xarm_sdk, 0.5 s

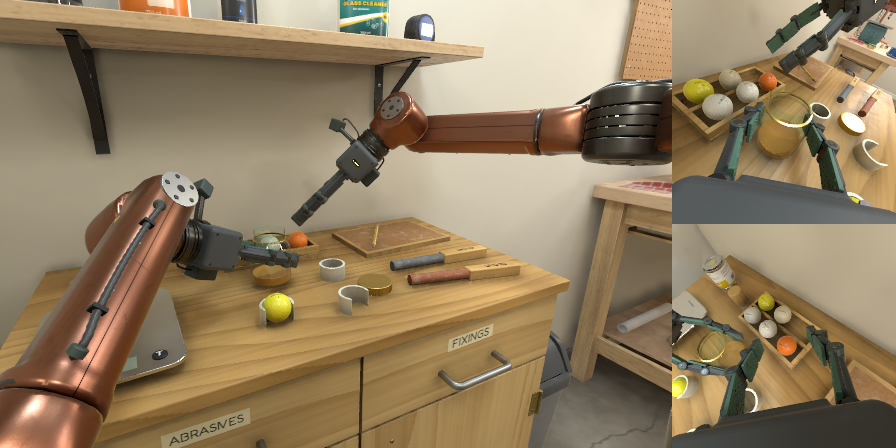R 856 -11 100, 40 58 -71, 82 -57 0, 77. L 766 91 50, 43 -81 -41, -88 -47 0, 67. Camera 149 270 303, 86 -42 -29, -44 -90 0
right.set_servo_cartesian([856.0, -11.1, 99.6, -179.9, -44.9, 55.2])
right.set_gripper_position(471)
left.set_servo_cartesian([766.3, 91.5, 49.5, 180.0, -66.0, -61.8])
left.set_gripper_position(415)

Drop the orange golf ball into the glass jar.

right.set_servo_cartesian([856.3, -9.0, 93.3, -179.7, -45.2, 54.7])
right.set_gripper_position(354)
left.set_servo_cartesian([766.1, 91.6, 50.0, 180.0, -66.0, -61.8])
left.set_gripper_position(359)
